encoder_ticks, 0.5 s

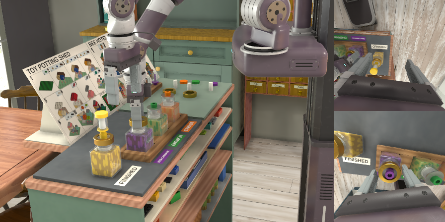R joints -43 68 9 60 0 43 -144, 439 168 989, 0 -1 -100, 12 -99 0, 68. L joints 30 27 14 99 0 39 -50, 414 394 1154, 1 0 -100, 34 94 0, 94. Torso joints 904. Base. Camera 120 1490 1534, 16 -92 -36, -99 -15 -4
1555,2821,2150,2733,2047,2539,413,68,2391,2357,2210,3170,2052,2497,1477,94,904,0,0,2048

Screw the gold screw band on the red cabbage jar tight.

1556,2822,2150,2730,2050,2542,545,44,2391,2358,2209,3169,2052,2498,1477,94,904,0,0,2048
